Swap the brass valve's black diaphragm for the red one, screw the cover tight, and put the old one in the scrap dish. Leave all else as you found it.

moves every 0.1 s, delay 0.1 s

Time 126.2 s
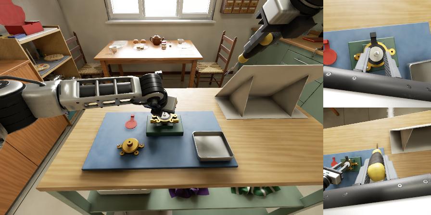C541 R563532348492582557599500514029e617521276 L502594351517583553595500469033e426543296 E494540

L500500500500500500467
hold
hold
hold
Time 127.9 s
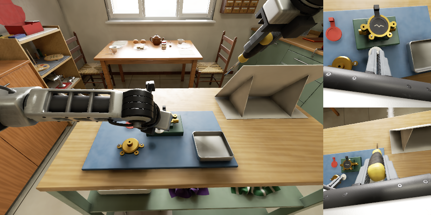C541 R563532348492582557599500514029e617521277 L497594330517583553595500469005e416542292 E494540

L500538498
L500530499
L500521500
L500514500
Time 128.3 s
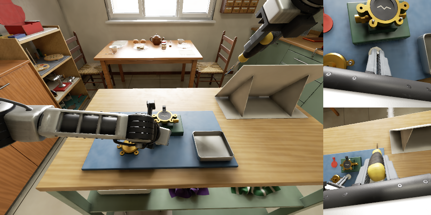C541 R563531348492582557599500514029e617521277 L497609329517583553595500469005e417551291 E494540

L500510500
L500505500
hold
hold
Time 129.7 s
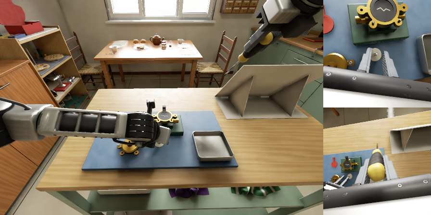C541 R563532348492582557599500514029e617521277 L497604329517583553595500469025e416548292 E494540

L504462526500492500507
L507475539500488500500
L508489548501486500506
L508498550502485500500
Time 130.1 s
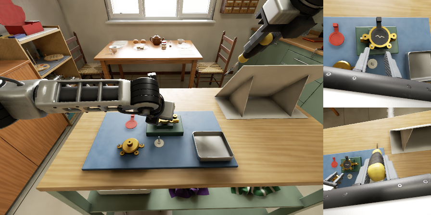C541 R563532348492582557599500514029e617521277 L499587343510583555598500483041e425540296 E494540

L507502547502485500500
L506504537502488500500
L504505526502493500500
L501504513502497500500
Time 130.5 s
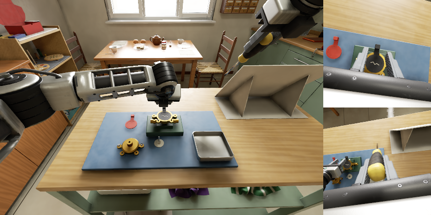C541 R563532348492582557599500514029e617521276 L501588359499582557600500501040e436540298 E494540

L500502504
hold
hold
L500507502
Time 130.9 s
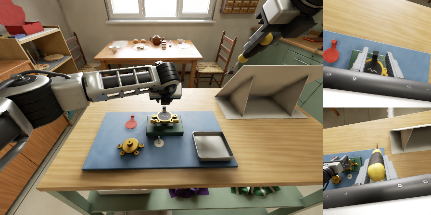C541 R563532348492582557599500514029e617521277 L502589363498581559600500504040e438541298 E494540

L500515504500499500500
L500518505
L500517505
L500515504
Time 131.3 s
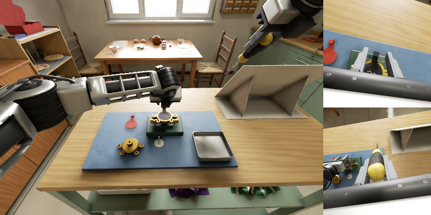C541 R563532348492582557599500514029e617521276 L502594364497581559600500504040e440544298 E494540

L500513503
L500507502
hold
hold
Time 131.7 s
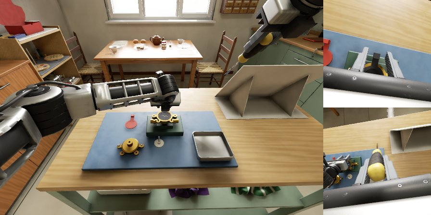C541 R563532348492582557599500514029e617521276 L502599366497581559600500504040e441546298 E494540

L500500500500500500460
hold
hold
hold
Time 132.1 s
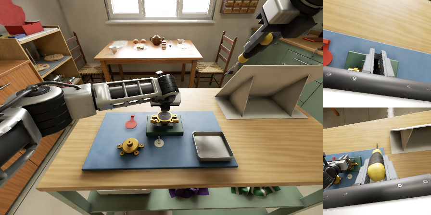C541 R563532348492582557599500514029e617521277 L502599366497581559600500504014e441546298 E494540

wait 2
L500494500
L501486499500501500500
L506478496499503500500
L513476491499505500500
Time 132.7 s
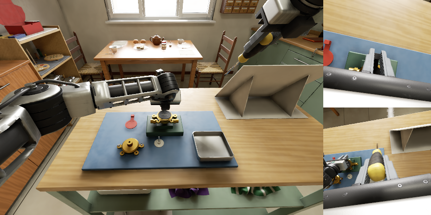C541 R563532348492582557599500514029e617521276 L502595365498581559600500503014e441544298 E494540

L526484482499510500500
L537494474499515500500e510494501
L543499470499517500500
L543501469499517500500
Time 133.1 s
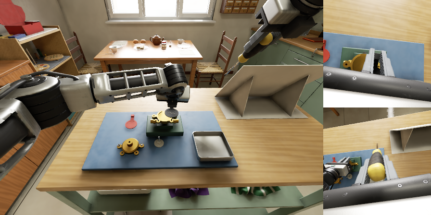C541 R563532348492582557599500514029e617521277 L515590357508582557599500486014e444541298 E494540

L542501470500517500500
L542502470500517499500
L541507471501515499500
L539513471501512499500
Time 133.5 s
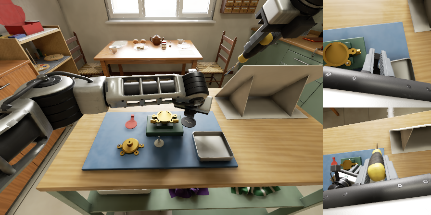C541 R563532348492582557599500514029e617521277 L533590344522582553592500461014e452542298 E494540

L535520475501508500500
L529524479501505500500
L521522485
L513517490
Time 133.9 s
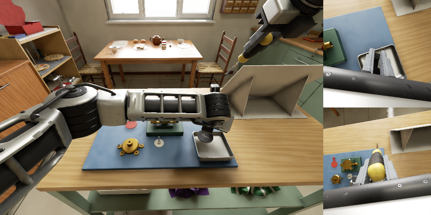C541 R563532348492582557599500514029e617521277 L546598335528581552588501452014e460546296 E494540

L506509495
hold
hold
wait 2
L499509500
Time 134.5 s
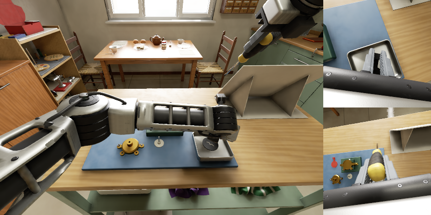C541 R563532348492582557599500514029e617521277 L550603332528581552588500452014e464549295 E494540

L499519500
L500525499
L500525499
L500519500
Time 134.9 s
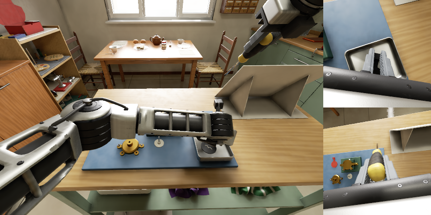C541 R563532348492582557599500514029e617521276 L550610332528581552588501452014e464553294 E494540

L500512500
L500506499
hold
L500500500
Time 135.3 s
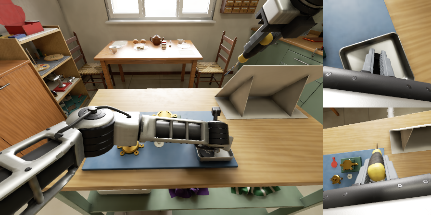C541 R563532348492582557599500514029e617521277 L550616332528581552588500452014e465556293 E494540

hold
L500500500500500500510
hold
hold
hold
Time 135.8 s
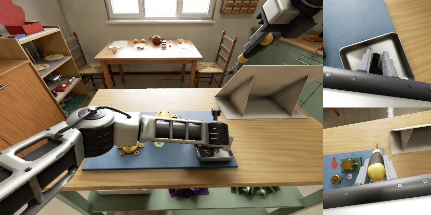C541 R563532348492582557599500514029e617521277 L550616332528581552588500452024e465556293 E494540

L500498500
L500491500
L500481501
L499467501
L496457501
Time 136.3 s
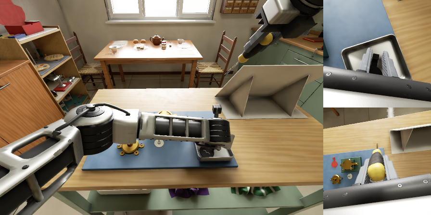C541 R563532348492582557599500514029e617521276 L550610332528581552588500452024e464552294 E494540

L487455505499498500500e486474508
L477459509499496500503e479476508
L465471515499494500500e473482508
Re499499500 L457484518499493501500
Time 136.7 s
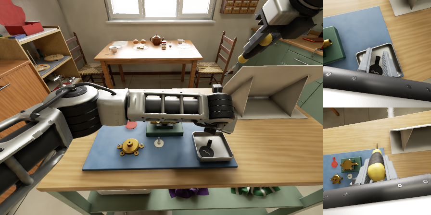C541 R563532348492582557599500514029e617521277 L543592335526581552589500455027e455542298 E494540

L452493520499492501500
L451498520499492500504
L451502520499492500500
L451501520500492500500
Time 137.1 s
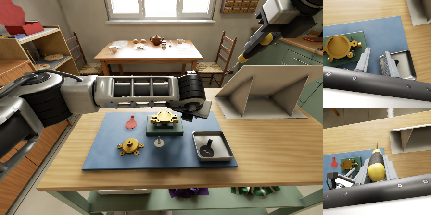C541 R563532348492582557599500514029e617520276 L524589342520582553594500465031e442540299 E494540

L451500520500492501500
L451500520500492501505
L451500520500492500500
L451501520500492500500
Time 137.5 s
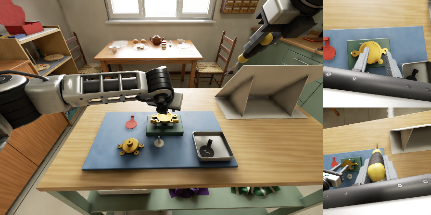C541 R563532348492582557599500514029e617520276 L503589350514582555597500476036e427540296 E494540

L451501520500492500500
L451501520500492500504
L453508520500492500500
L456517518501491500500
